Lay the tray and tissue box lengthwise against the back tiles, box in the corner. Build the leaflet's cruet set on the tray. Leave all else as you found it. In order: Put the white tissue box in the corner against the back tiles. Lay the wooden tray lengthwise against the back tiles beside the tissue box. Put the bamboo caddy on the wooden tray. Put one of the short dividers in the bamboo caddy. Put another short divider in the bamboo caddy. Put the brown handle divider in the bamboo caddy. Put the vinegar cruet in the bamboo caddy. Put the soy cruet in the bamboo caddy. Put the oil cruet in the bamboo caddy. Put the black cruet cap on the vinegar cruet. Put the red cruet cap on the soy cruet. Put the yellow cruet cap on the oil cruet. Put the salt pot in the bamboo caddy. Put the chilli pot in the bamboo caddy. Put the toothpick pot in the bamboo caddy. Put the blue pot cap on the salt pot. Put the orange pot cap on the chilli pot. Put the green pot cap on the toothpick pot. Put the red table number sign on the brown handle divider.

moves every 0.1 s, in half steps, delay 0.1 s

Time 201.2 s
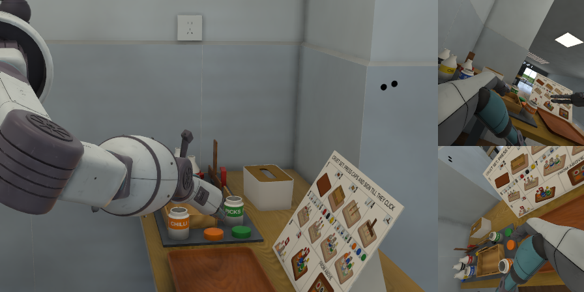C514 R488621612470531590584553510119t521486652i534629654m509630654e438560460 L434644672563538432422530445119t521514652i530370654m506370654e267628680

R500458500500500500500e486480499 L500458500e497456530
R500458500e483480500 L500458500e498456533
R498460499e482484501 L500458500e498454539
R497468500e479492502 L498466499e496452545
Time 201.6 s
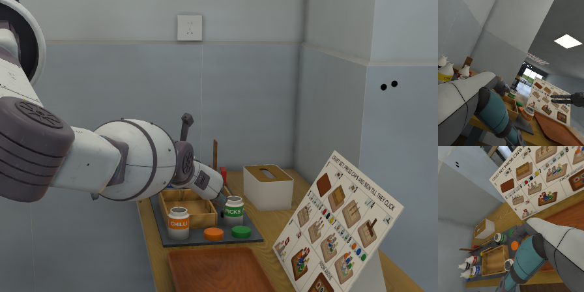C514 R488613612470530590584553510119t521486652i534629654m509630654e435556460 L434636672563538432422530445119t521514652i530370654m506370654e266619686

R498482499499500502500e478500503 L494480498499500502500e496450555
R496500499498500503500e485510504 L494496498498500503500e498462553
L494506498e498480536
Le499496512
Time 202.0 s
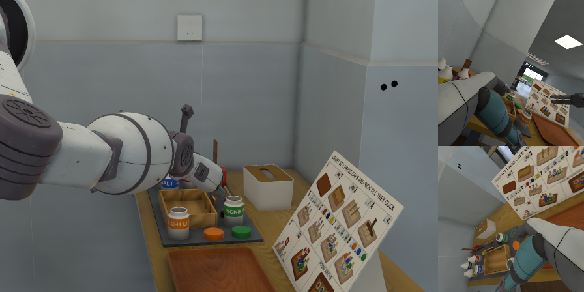C514 R487610612469531590583555510119t521486652i534629654m509630654e431555460 L433632671562538432422529445119t521514652i530370654m506370654e266610696

hold
hold
hold
L502498501 B500501501
B501505506
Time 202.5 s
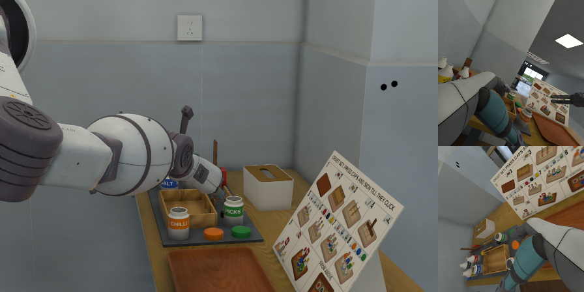C514 R487610612469531590583555510119t521486652i534629654m509630654e431556460 L432632671562538432422529445119t521514652i530370654m506370654e265610698

B502511513
B502517520
B503523526
B503528531
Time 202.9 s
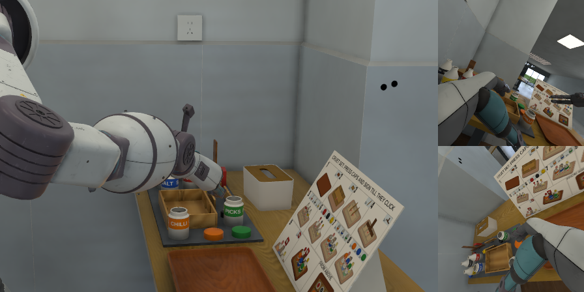C514 R487610619466531589583555512119t521486652i534629654m509630654e434556466 L430632677564539434424529442119t521514652i530370654m506370654e262610698

B504532537
B504535541
B504537544
B504539545
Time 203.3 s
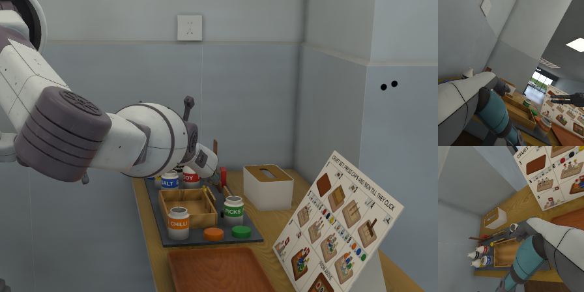C514 R482610644458531585581555520119t521486652i534629654m509630654e445556487 L420632696571538440430529435119t521514652i530370654m506370654e251610701

B504540546
B505539546
B504538544
B504535542
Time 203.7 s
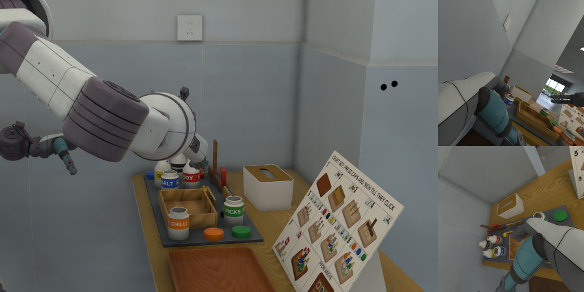C514 R473609676447531579578555531119t521486652i534629654m509630654e456556514 L405632719577538450438529427119t521514652i530370654m506370654e237610702

B504533538
B504528533
B503524528
B502518522
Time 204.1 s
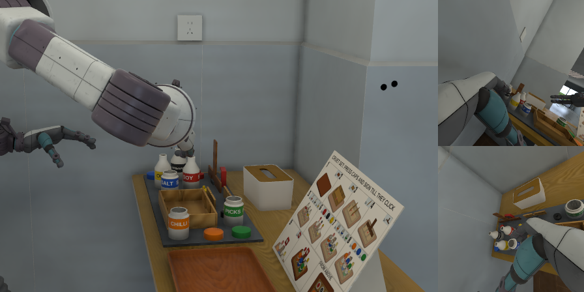C514 R462609701439531573574555539119t521486652i534629654m509630654e463556539 L390632737582538458447529420119t521514652i530370654m506370654e224610702

B501513515
B501507508
hold
hold
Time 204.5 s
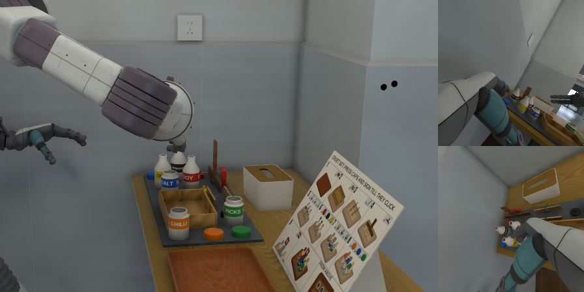C514 R456609711436531570573555542119t521486652i534629654m509630654e465556549 L383632743584538462450529418119t521514652i530370654m506370654e219610701

hold
E491503
E467511
E432523
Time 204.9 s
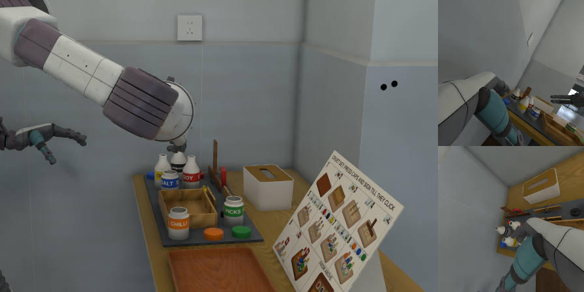C514 R457609711436531570572555542119t521486652i534629654m509630654e465556549 L383632743584538462450529418119t521514652i530370654m506370654e219610701

E397535
E371543
E360547
E366544
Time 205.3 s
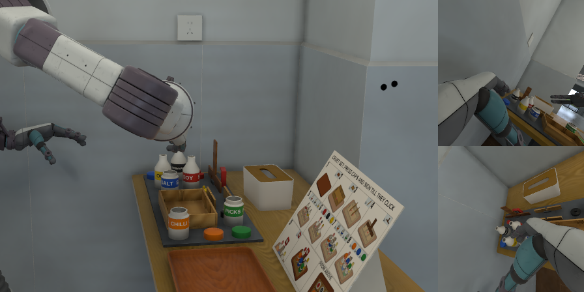C514 R456609711436531570572554542119t521486652i534629654m509630654e465556549 L383632744584538462451529418119t521514652i530370654m506370654e219610701

E388537
E424525
hold
hold
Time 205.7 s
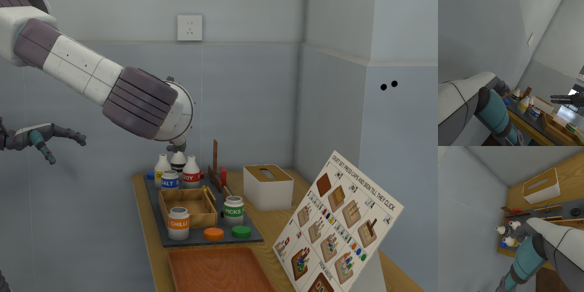C514 R456609711436531570572554542119t521486652i534629654m509630654e465556549 L383632744584538462451529418119t521514652i530370654m506370654e219610701

hold
hold
hold
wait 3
R502498502501502504500
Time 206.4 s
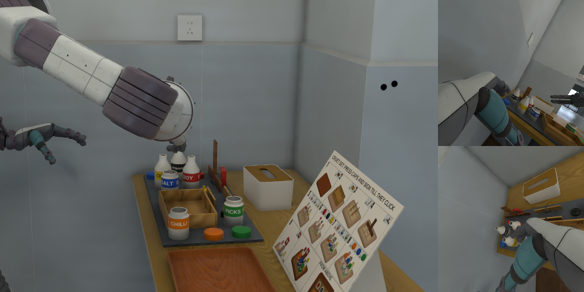C514 R456609711436531570572554542119t521486652i534629654m509630654e465556549 L383632744584538462451529418119t521514652i530370654m506370654e219610701

R505492507502506511500
R508488511505508517500e503504505
R512484516507512521500e505504507
R517480521508516528500e505506509
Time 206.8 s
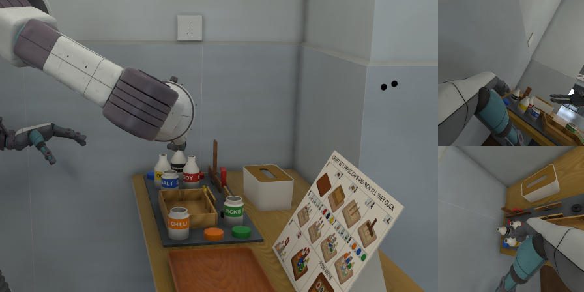C514 R457608713436526573570558541119t521486652i534629654m509630654e465556550 L383632744584538462451529418119t521514652i530370654m506370654e219610701

R522472524510520536500e503510509
R528470527513522543500e504512511
R534470530514526549500e508512513
R543462531515528555500e510512516
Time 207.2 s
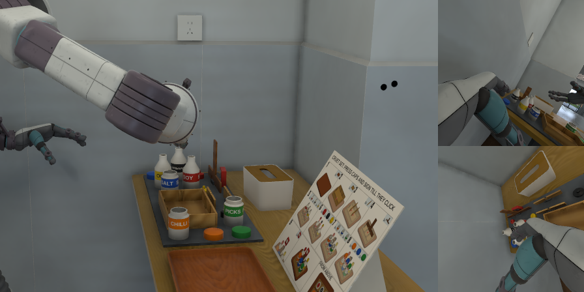C514 R462601719444503583558573537119t521486652i534629654m509630654e466558552 L383632744584538462450529418119t521514652i530370654m506370654e219610701

R551460533516530561500e509514518
R560462532518532566500e511514520
R572460532519534570500e513512522
R580466529520536576500e514512525
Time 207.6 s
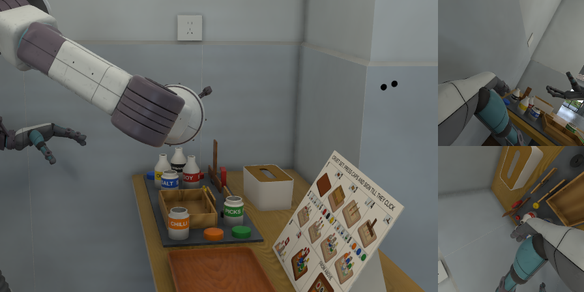C514 R472593725463477590534587536119t521486652i534629654m509630654e468561555 L383631744584538463451529418119t521514652i530370654m506370654e219610701

R589468529523538581500e516512527
R593476525525538585500
R602482521524540589500
R605490517526540591500e525498534
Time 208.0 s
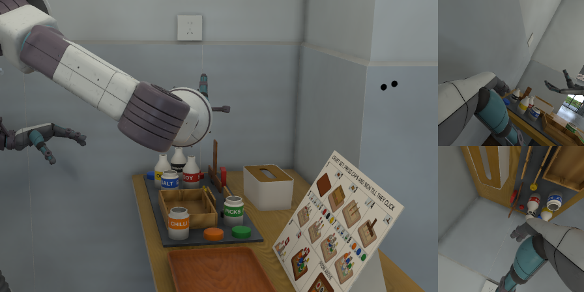C514 R494585732513453588489587548119t521486652i534629654m509630654e470565561 L383632744584538463451529418119t521514652i530370654m506370654e219610701

R609496514528542592500e528492537
R608510512529540596500e524500538
R604518509529542596500e526498539
R598524506531542596500e526494541
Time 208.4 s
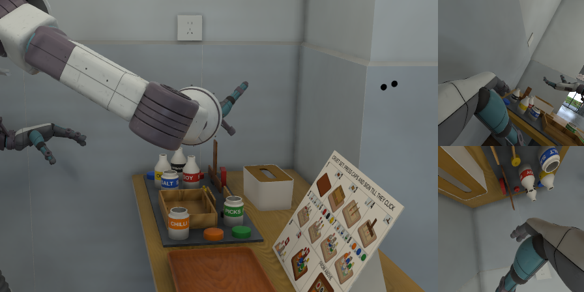C514 R514585734558461572459562567119t521486652i534629654m509630654e475566568 L383632744584538463451529418119t521514652i530370654m506370654e219610701

R591534503531544596500e527494543
R583536501533544595500e525492543
R573548502531544592500e527490545
R565544500534546589500e527486545
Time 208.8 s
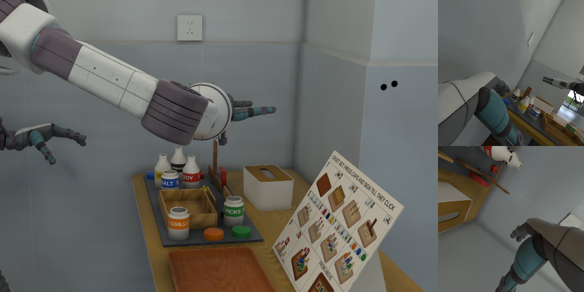C514 R537594733591506541459509591119t521486652i534629654m509630654e480565576 L383632744584538463451529418119t521514652i530370654m506370654e219610701

R555546501532548586500e527482545
R545546499531550582500e525480545
R535540500530550578500e523478544
R527540498528550576500e521478542
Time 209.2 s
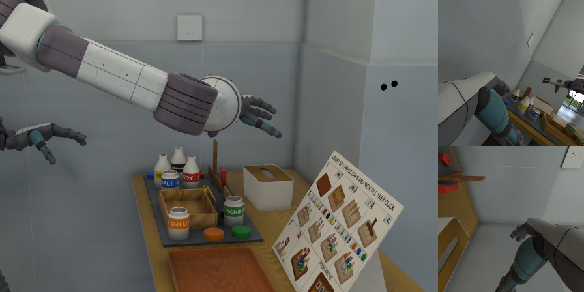C514 R547605733583552518497473596119t521486652i534629654m509630654e485562585 L383631744584538463451529418119t521514652i530370654m506370654e219610701

R520534499527550569500e522476540
R512530500524550565500e522476540
R508526499523550560500e520474538
R502518500520548554500e519472535
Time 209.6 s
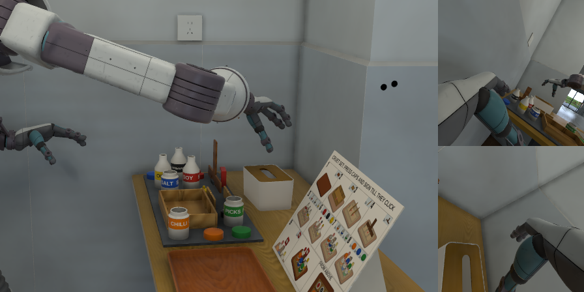C514 R549613732554584506544466583119t521486652i534629654m509630654e489558594 L383632744584538463451529418119t521514652i530370654m506370654e219610701

R500512500518546550500e515472533
R498510498515544545500e513474531
R496506497512542540500e512474528
R494504499509540534500e512476526
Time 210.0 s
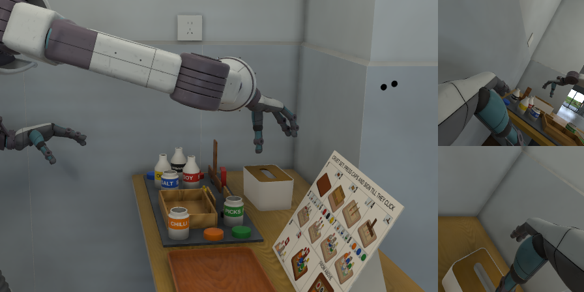C514 R548617732524597505577478560119t521486652i534629654m509630654e492553600 L383632744584538463451529418119t521514652i530370654m506370654e219610701

R494500499507536530500e510476524
R494498497506532525500e509480520
R494496497506526523500e508482515
R494498499503522519500
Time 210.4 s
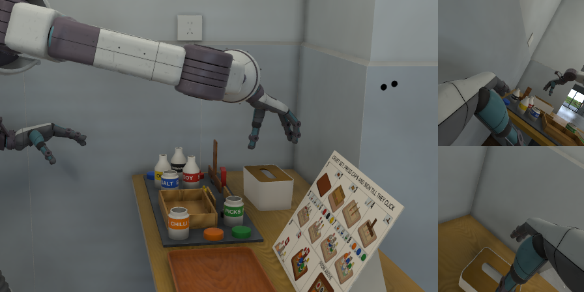C514 R547617731507600506591491541119t521486652i534629654m509630654e494548605 L383632744584538463451529418119t521514652i530370654m506370654e219610701

R496498499502518514500e504486513
R496496501502514511500
R498498500501508506500
hold
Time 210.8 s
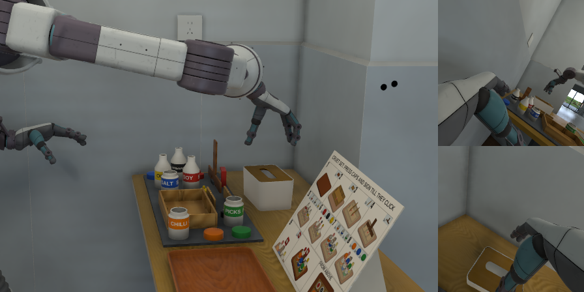C514 R545616731496600509596502527119t521486652i534629654m509630654e495545607 L383631744584538463451529418119t521514652i530370654m506370654e219610701

hold
hold
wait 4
R496522497502502498500
R495548493
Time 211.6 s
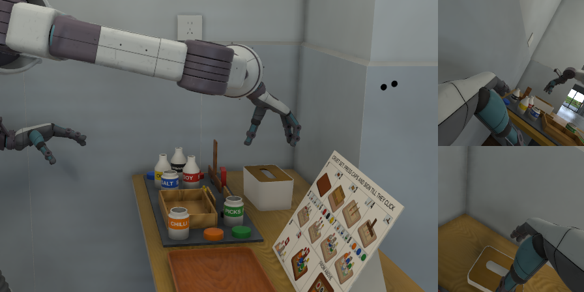C514 R545617731495600508596502527119t521486652i534629654m509630654e495546607 L383632744584538462451529418119t521514652i530370654m506370654e219610701

R492578487502502498500e495524493
R494586487e493528493
R494580487502500498500e495526495
R495566493502500498500e494524499
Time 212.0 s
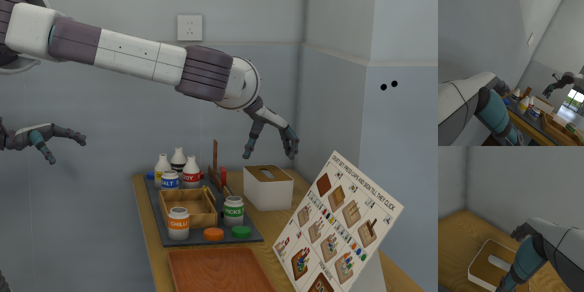C514 R544627730497599510597501526119t521486652i534629654m509630654e494550606 L383632744584538462450529418119t521514652i530370654m506370654e219610701

R498550498
R498542500
R498528500
hold
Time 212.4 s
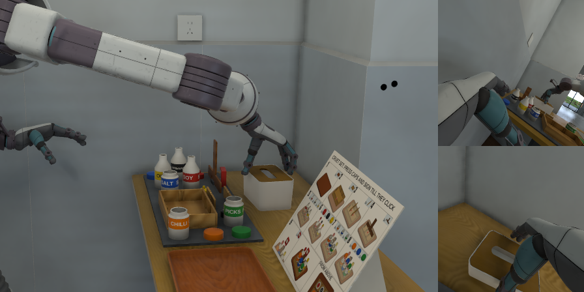C514 R543640728497599511597500526119t521486652i534629654m509630654e493554607 L383631744584538463451529418119t521514652i530370654m506370654e219610701

hold
hold
hold
Rt500503501i500494501m500496500
Rt500504501i500492501m500495500
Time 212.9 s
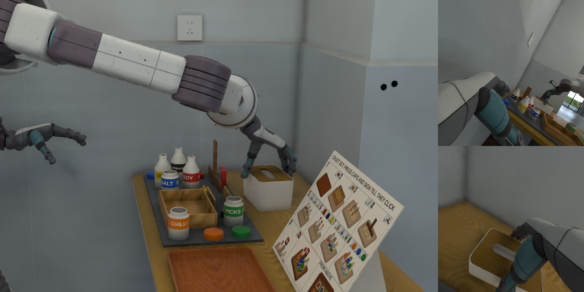C514 R543642728497599511597500526119t521486652i534630654m509630654e493555607 L383632744584538462451529418119t521514652i530370654m506370654e219610701

Rt500504501i500496501m500495500
Rt500504501i500501500m500495500
Rt500501500m500495500
Rm500495500
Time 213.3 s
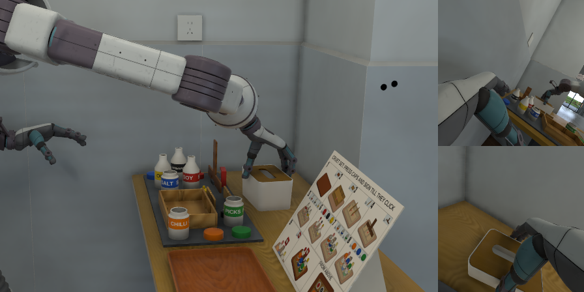C514 R543642728497599511597500526115t522490653i534624655m509625654e493555607 L383632744584538462451529418119t521514652i530370654m506370654e219610701

Rt500505501i500497500m500499500
Rt500511502i500495501m500497500
Rt500517504i500493502m500495501
Ri500494502m500493501
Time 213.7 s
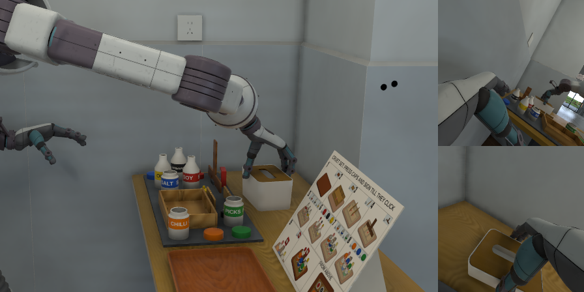C514 R543642728497599511597500526111t522492653i534624655m509624654e493555607 L383632744584538462451529418119t521514652i530370654m506370654e219610701

Rt499515502i499492501m500491500
Ri499491501
R502500500
R502492500
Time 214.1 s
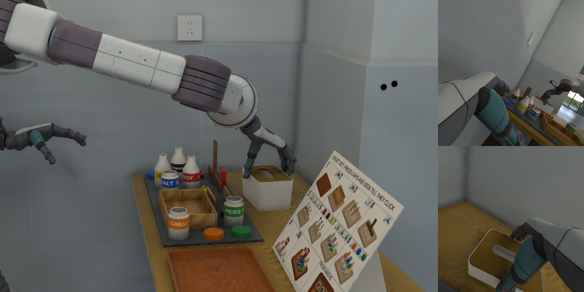C514 R543642728497599511597500526110t521493653i534623655m509623654e493555607 L383632744584538462451529418119t521514652i530370654m506370654e219610701

R501478506
R502458514
R506448537498500500500
R509448568498504500500e512486563
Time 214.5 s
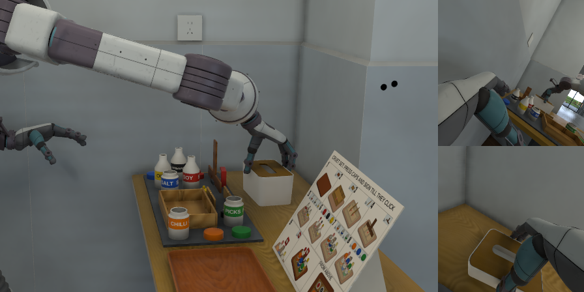C514 R544637730498599511597500525109t521493653i533622655m509623654e493554607 L383632744584538463451529418119t521514652i530370654m506370654e219610701

R510460597e513494593
R514472612500506500500t501516503i500494502m500492501e509500609
R516488614e501508618
R518492614500504498500e496508623
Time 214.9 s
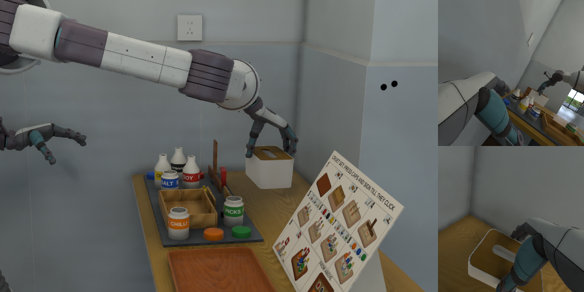C514 R546630749497599510597501522110t521493653i534623655m509623654e495553623 L383632744584538463451529418119t521514652i530370654m506370654e219610701

R520494615500504498500e488508624
R522496613e483508627
R522498613500502498500e475506626
R525504609e467508626
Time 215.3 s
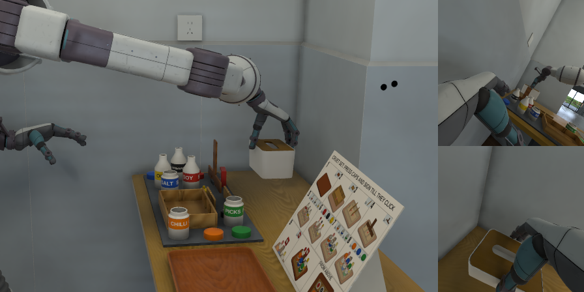C514 R550629771497599510598501521110t521493653i534624655m509623655e493554648 L383632744584538463451529418119t521514652i530370654m506370654e219610701

R520516590e464510610
R517524559
R510528528
R505520509
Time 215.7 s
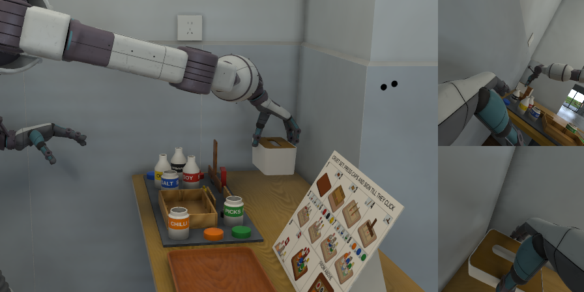C514 R553633788497599510598501520110t521493654i534624655m509623655e486556670 L383632744584538462451529418119t521514652i530370654m506370654e219610701

hold
hold
hold
hold
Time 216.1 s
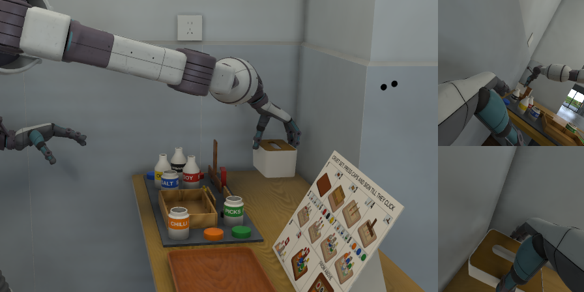C514 R554635788498599510598500520110t521493654i534624655m509623655e485557672 L383632743584538462451529418119t521514652i530370654m506370654e219610701

hold
R508508515
R513516533
R512524538
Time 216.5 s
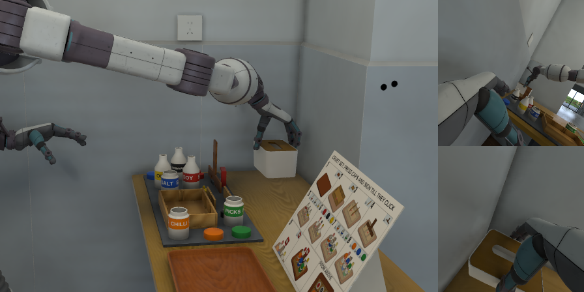C514 R554635789498599510598500520110t521493654i534624655m509623655e484558673 L383632743584538462450529418119t521514652i530370654m506370654e219610701

R509524530500502498500
R506524515
R501522504
R500514498
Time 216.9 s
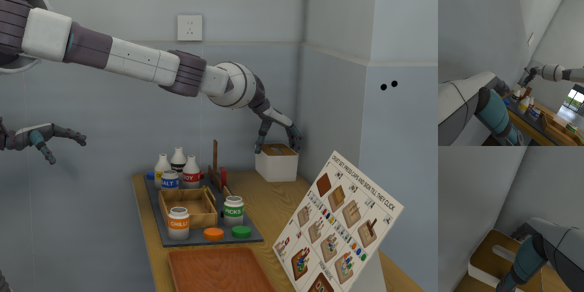C514 R556640795498599510598500519110t521493654i534624655m509623655e478560684 L383632744584538462451529418119t521514652i530370654m506370654e219610701

hold
hold
hold
hold
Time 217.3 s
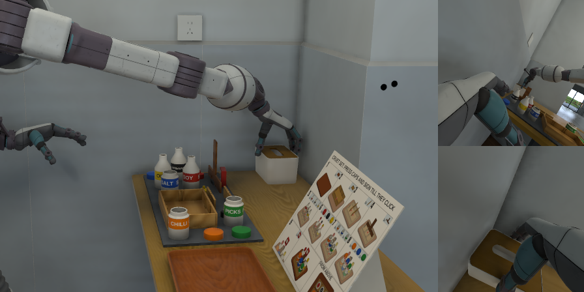C514 R556642795498599510598500519110t521493654i534624655m509623655e477561684 L383632744584538462451529418119t521514652i530370654m506370654e219610701

hold
Rt500507501i500496500m500496500
R500498500t499500500i500499500m500499500
Rt500499500i500501500m500501500
R500496500m500501500
R500494500501500494500t501500500m500501500
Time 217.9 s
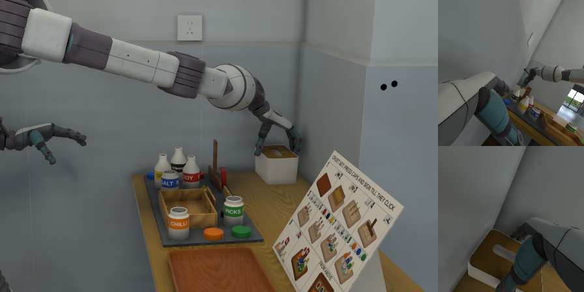C514 R556642795498599510598500519113t521491653i534624655m509624655e477561684 L383632744584538462450529418119t521514652i530370654m506370654e219610701

R498492500505500485500i500501500m500502500
R494488499508498475500t500496499i500503499m500505500
R490486496511498471500t500495499i500504499e527498448
R490488496511498467500t500496499
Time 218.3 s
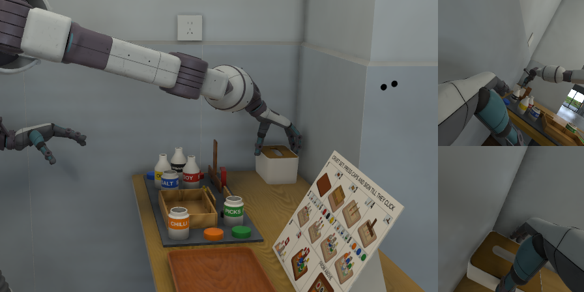C514 R556641795505599512598493519114t522491653i534626655m509626655e480561680 L383632744584538462451529418119t521514652i530370654m506370654e219610701

R490494498511498467500
R490500500511498467500
R494500501511498469500
R496502499508498473500
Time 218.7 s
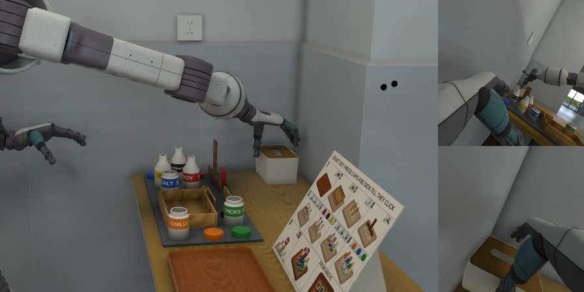C514 R555638795529593521592467519119t522486652i534629654m509630655e483563672 L383632743584538462450529418119t521514652i530370654m506370654e219610701

R500502498507498481500i500501500
R500502500504498490500
hold
hold
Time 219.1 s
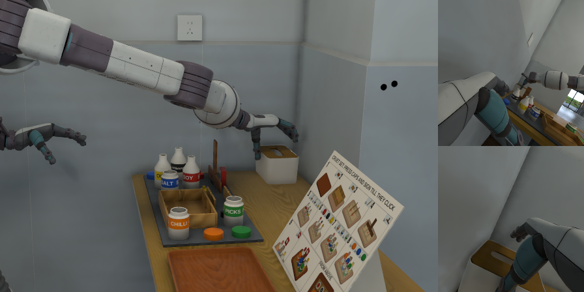C514 R555638795541587526587454518119t522486652i534630654m509630655e483566669 L383632744584538462450529418119t521514652i530370654m506370654e219610701

hold
Rt500502501i500498501m500499500
R502500498t500505502i500494501m500495500
R504502499502502498500t500508502i500491501m500492500
R506504501t500501501i500490500m500490500
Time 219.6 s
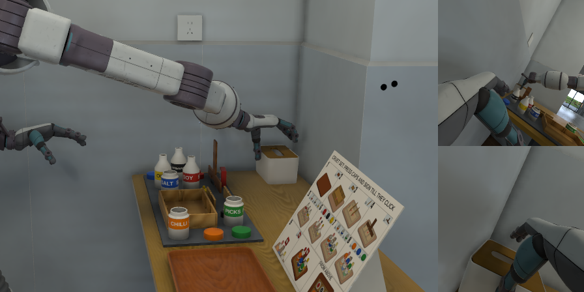C514 R555638795541587526587454518119t522487652i534626655m509628655e483566670 L383632744584538462451529418119t521514652i530370654m506370654e219610701

R506504503t500498499i500490499m500489500
R506502503i500491499m500489500
R504502503i500491500m500489500
R504504503i500496500m500495500
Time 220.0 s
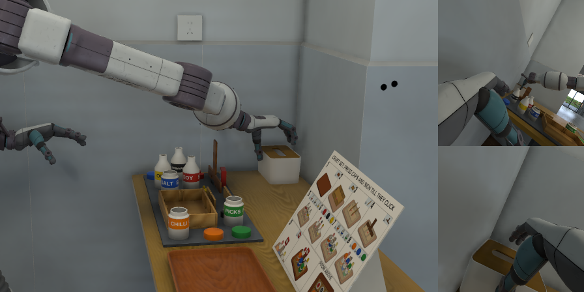C514 R556639795542587527587453517105t522489652i534613655m509615655e482567670 L383632744584538462451529418119t521514652i530370654m506370654e219610701

R506502503i500496500m501495500
R506504501t499508502i500499500m501500500
R506504503t500513503i500497500m500498500e501494506
R504504503t500518503i500495500m500496499e501494508
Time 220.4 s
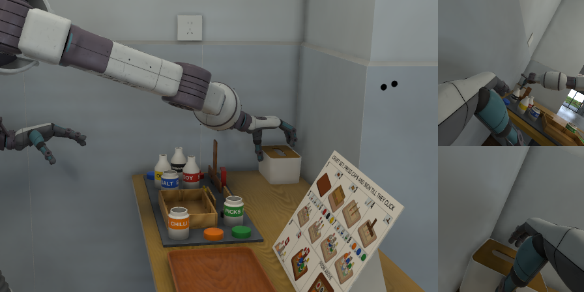C514 R557640796542587527587453517100t522488652i534607655m509609655e482567671 L383632744584538462451529418119t521514652i530370654m506370654e219610701

R506502503t500516502i499494500m500494499
R506502501t500511501
R506504501t500510500i500495500m500495500
R504504503t500508500i500495500m500495500
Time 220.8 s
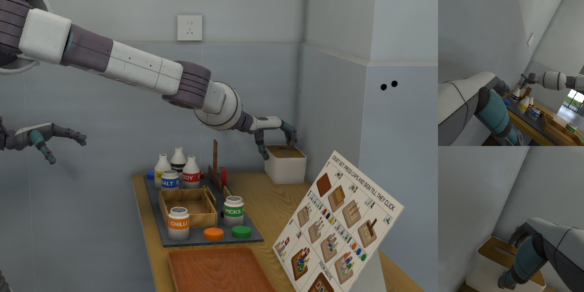C514 R558640796542587527586453517078t522505655i533602655m509604654e481567673 L383631744584538463451529418119t521514652i530370654m506370654e219610701

R506502503t500507499i500495500m500495500
R506502503t500506499i500495500m500495500
R508502501t500498498i501509500m500507501
R510502502t500497498
